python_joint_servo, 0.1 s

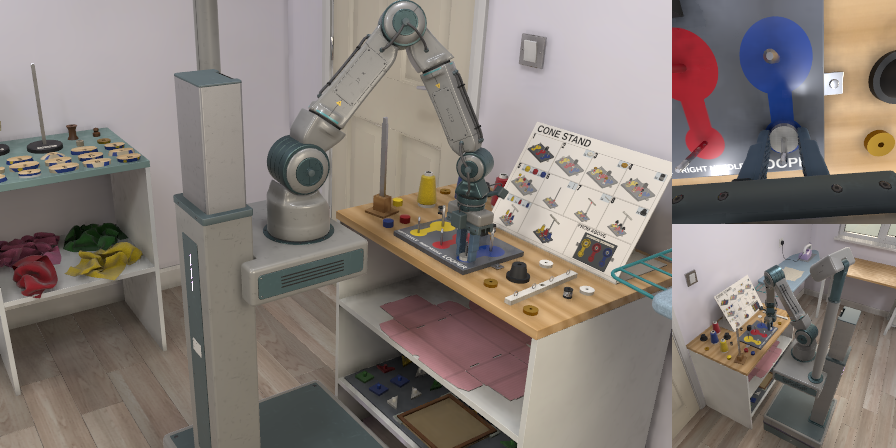R joints 5 35 -29 126 37 28 -62, 411 -193 787, 0 1 -100, -1 -100 -1, 29. Torso joints 466. Base. Camera -706 -1329 1524, 50 77 -39, 84 -54 1
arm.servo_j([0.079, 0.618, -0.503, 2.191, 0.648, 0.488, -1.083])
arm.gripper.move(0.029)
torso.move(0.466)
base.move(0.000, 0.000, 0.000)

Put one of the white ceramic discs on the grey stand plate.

arm.servo_j([0.074, 0.620, -0.507, 2.188, 0.644, 0.492, -1.077])
arm.gripper.move(0.000)
